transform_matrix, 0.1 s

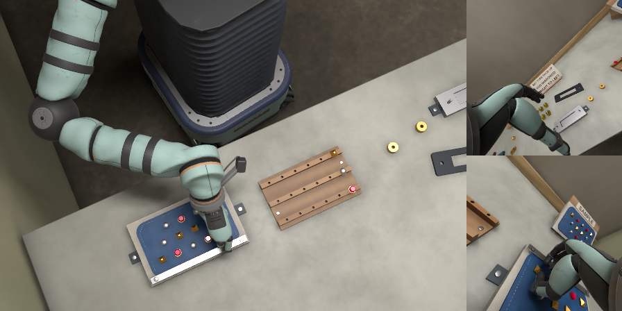R 559 -313 30, 0 -1 -100, 95 -31 0, 9, tips 14 24 90, 15 55 91, 5 36 62. L 494 265 295, 0 0 -100, -100 0 0, 81, tips 13 10 103, 18 -89 104, 3 -90 105. Base. Camera 702 -375 1265, -21 13 -97, 54 84 0
right matrix: 0.312 0.950 0.001 0.559 0.950 -0.312 -0.009 -0.313 -0.008 0.004 -1.000 0.030; gripper: 0.009; thumb: 0.014 0.024 0.090; index: 0.015 0.055 0.091; middle: 0.005 0.036 0.062
left matrix: 0.001 -1.000 -0.002 0.494 -1.000 -0.001 -0.001 0.265 0.001 0.002 -1.000 0.295; gripper: 0.081; thumb: 0.013 0.010 0.103; index: 0.018 -0.089 0.104; middle: 0.003 -0.090 0.105
base: 0.000 0.000 0.000

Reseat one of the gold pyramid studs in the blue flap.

right matrix: 0.313 0.950 0.001 0.559 0.950 -0.313 -0.008 -0.312 -0.008 0.003 -1.000 0.023; thumb: 0.014 0.023 0.090; index: 0.015 0.055 0.092; middle: 0.005 0.037 0.062
left matrix: 0.001 -1.000 -0.004 0.494 -1.000 -0.001 -0.001 0.265 0.001 0.004 -1.000 0.295
